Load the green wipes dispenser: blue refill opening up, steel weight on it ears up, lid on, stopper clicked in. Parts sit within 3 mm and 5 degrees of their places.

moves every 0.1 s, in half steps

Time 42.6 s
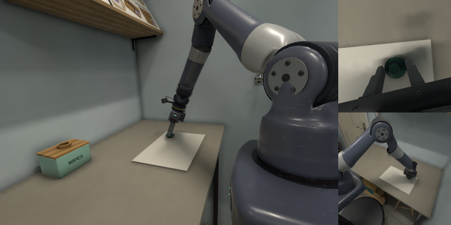C513 R496576453465593507520500598038e536454401

R501498498500500500460
R501498498502500501466
hold
R501500498500500500500
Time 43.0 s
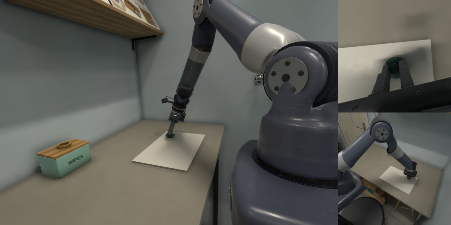C513 R497576453464593508520500598020e536454400

hold
hold
R501480498
R497458497
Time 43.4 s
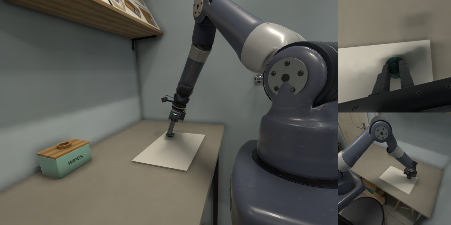C513 R496573453464593507520500598020e536453400

R486434491
R474422481500498500500
R450428467500496500500
R427448453500494500500
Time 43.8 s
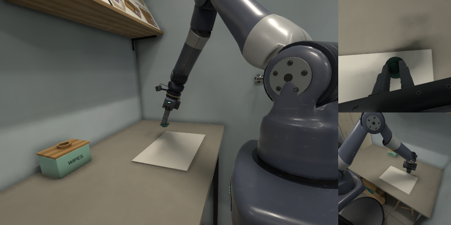C513 R488559448464593507518500598020e536444392

R415460446500494500500
R414466444499494502500
R409472443499492502500
R409478443500492500500
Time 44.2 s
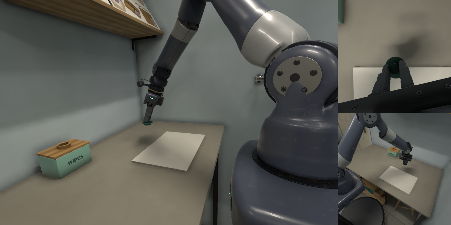C513 R469552436464593505513500599020e528440383

R408484442500492500500
R408490442499492502500
R409496443499490502500
R409498443500490500500
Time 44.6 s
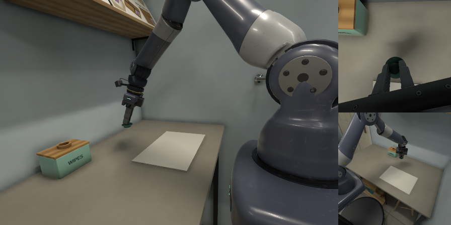C513 R448551424464593502506500600020e518442377

R411500442500492500500
R409498443502492501500
R408500442500492503500
R409500443499492502500
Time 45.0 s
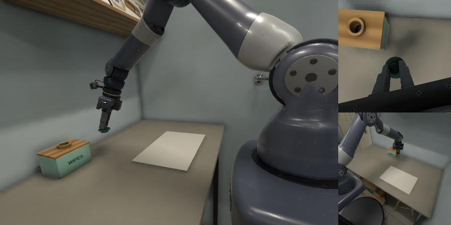C513 R428551411464593500500500600020e508446372

R409500443500494500500
R409498443500494500500
R411498442500494503500
R418498448500496503500
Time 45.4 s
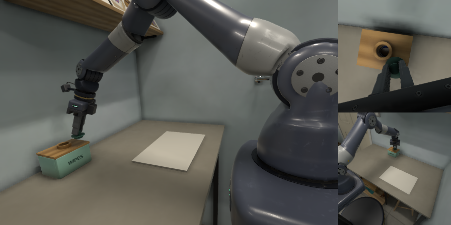C513 R408551399464593499496500600020e497454366

R435498459
R458500473
R480498486
hold
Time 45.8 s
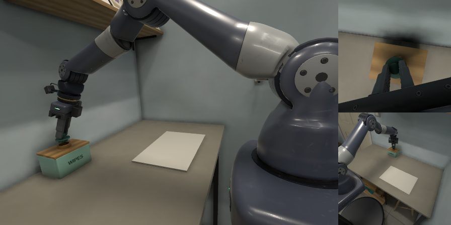C513 R400551394464593499496500600020e492460363

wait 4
R503498503
hold
hold
hold
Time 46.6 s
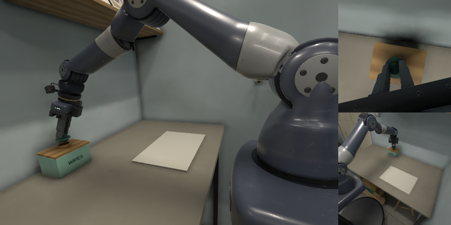C513 R400551394463593499496500600020e492460364

R500508500
R499516502
R499520502
R502518501
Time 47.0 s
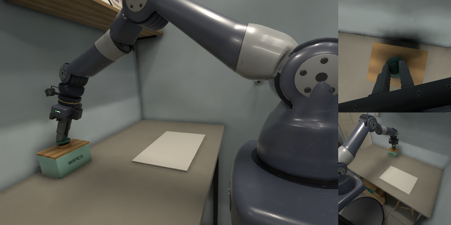C513 R400554395463593499496500600020e491462364

R503518500
R503522500
R502520501
R503524500
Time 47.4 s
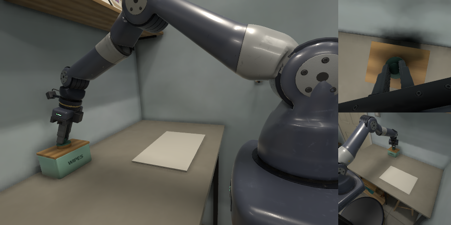C513 R400557395463593498496500600020e490463364

R503526500
R503524500
R503514500
R503504500
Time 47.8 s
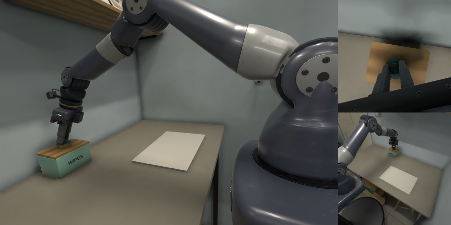C513 R400557395462593499496500600020e490463364

R503498500
R503492500
hold
hold
